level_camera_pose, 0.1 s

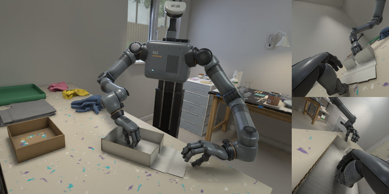R -37 461 710, 8 100 -6, 88 -10 -47, 15, tips 17 32 123, 25 63 125, 6 63 124, -14 63 121. L 211 440 585, -71 71 1, 70 70 9, 52, tips 17 -13 124, 27 -81 125, 6 -81 124, -16 -81 121. Base. Camera 482, 2 31 95, 100 -7 0
R491615427508600494588490453015t500500500i500500500m500500500r500500500 L553610396429571501570570509052t500500500i500500500m500500500r500500500 B500500500

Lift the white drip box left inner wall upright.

R490620428509600495588490453033t499483502i500501500 L551614396429571502571570509052
